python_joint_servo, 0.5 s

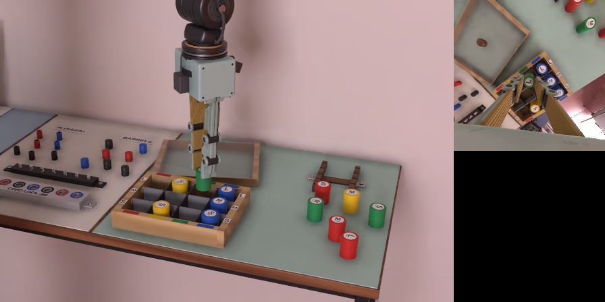R joints -46 41 122 0 18 11, 476 462 104, 0 0 -100, 57 -82 0, 34. Torso joints 166. Base. Camera 677 -787 740, -11 89 -43, 99 13 2
arm.servo_j([-0.804, 0.708, 2.123, -0.005, 0.313, 0.201])
arm.gripper.move(0.034)
torso.move(0.166)
base.move(0.000, 0.000, 0.000)

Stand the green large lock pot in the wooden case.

arm.servo_j([-0.804, 0.763, 2.129, -0.005, 0.250, 0.202])
arm.gripper.move(0.031)
